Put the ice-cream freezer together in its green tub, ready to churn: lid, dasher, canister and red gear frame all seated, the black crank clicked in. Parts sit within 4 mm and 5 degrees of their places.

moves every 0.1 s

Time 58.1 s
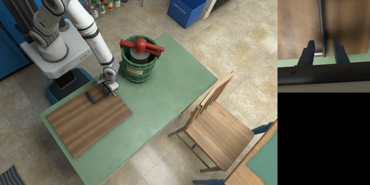C564 R472753370483598489434497575036e442615398

R497517498500500500464
R498513498
R499509499
R499505500
hold
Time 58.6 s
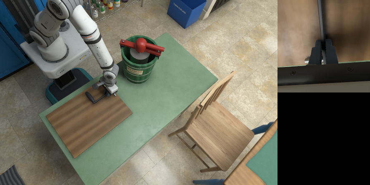C564 R471759369483598489434497575008e445618396

hold
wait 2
R499492500
R499481500
R500465500499501500500
R501454500498502500500
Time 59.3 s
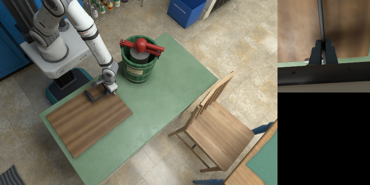C564 R471752369484598489434497575007e440614399

R502447500496506500500
R502444500493510500500
R504443500490515499500
R506444500487519498500
R508445500485522497500
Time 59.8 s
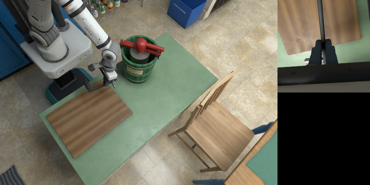C564 R473723369482596478452511587007e423603411

R509447500483524496500
R511448501482524494500
R514449502481524493500
R517450503481524492500
R520451504481523490500
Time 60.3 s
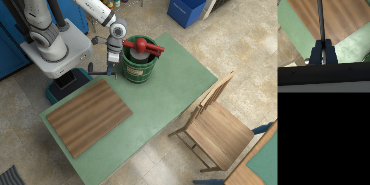C564 R479696369478587457494543590007e415600419

R524453506481522489500
R528456507481522488500
R534462509481521487500
R538467510481520486500
R541473512481519485500
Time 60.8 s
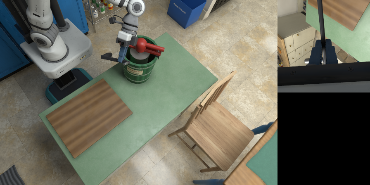C564 R495674373476574437538567564007e422602422

R544479513481519485500
R547486513480518484500
R549492513480516483500
R549498514480515481500
R548502515480514481500
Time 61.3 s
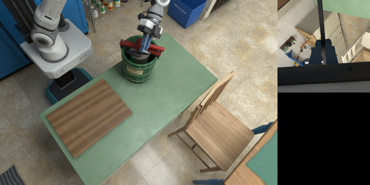C564 R520667380473556422573565521007e446613426

R548505515479513480500
R548506515479511480500
R547508516480510479500
R546510516480509479500
R546514517480508479500
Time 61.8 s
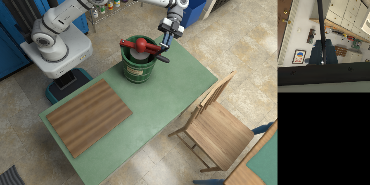C564 R545671388472535410593534484007e471636433

R544519518482506481500
R538527519485504484500
R529533518488502487500
R514537515492501492500
R501535511495501495500
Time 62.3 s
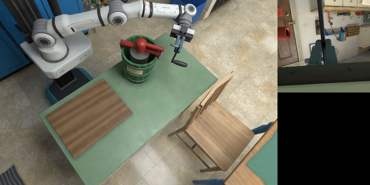C564 R563686397472519406596503472007e487670440

R494526506
R493517503
R495508501500500500500
hold
hold
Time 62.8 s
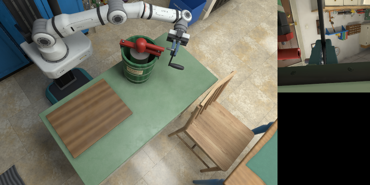C564 R560694399472518406596501472007e486668441

hold
R501507501
R502513502500499500500
R500514503
R495509503
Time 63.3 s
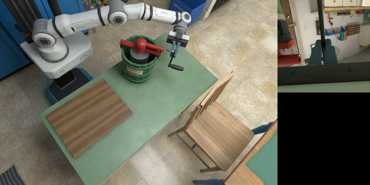C564 R561698400473518405596501473007e487670441

R491504503
R490500503
R489499504
R489499503
R489500503
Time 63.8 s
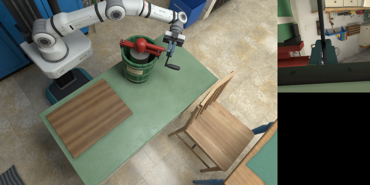C564 R556700401473518405596501473007e484662442

R489499503
R489499503
R491499503
R495500502
hold
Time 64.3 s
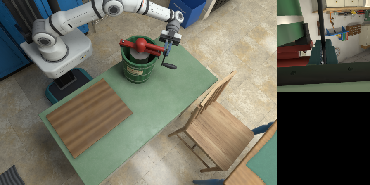C564 R551700403473518405596501473007e482657443

R499499500
hold
R499499500500500500514
R499499500500499500511
hold
hold
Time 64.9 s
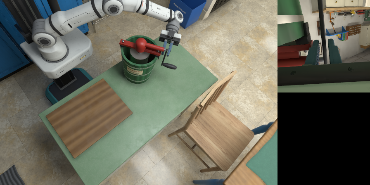C564 R551699403474518405596501473020e481656443

R500501502
R502500507
R503497514500500500522
R505496521
R506495524
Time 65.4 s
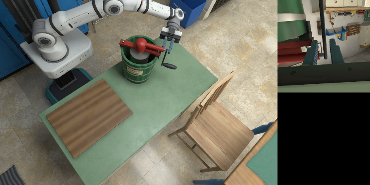C564 R552699408474518405596501474027e482658446

R505496521
R504497515
R502498507
hold
hold
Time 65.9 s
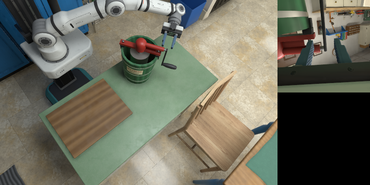C564 R554697414474518405596501473040e483663449

hold
R500493500
R500484500
R500471500500498500500
R501462500500496500500
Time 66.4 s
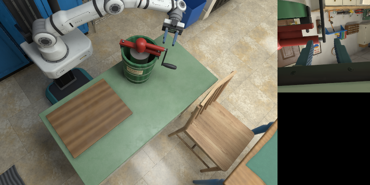C564 R555689414475518405597501475040e482660449

R501455500500494500500
R501453500500493500500
R501457500500494500500
R501464500500496500500
R501474500
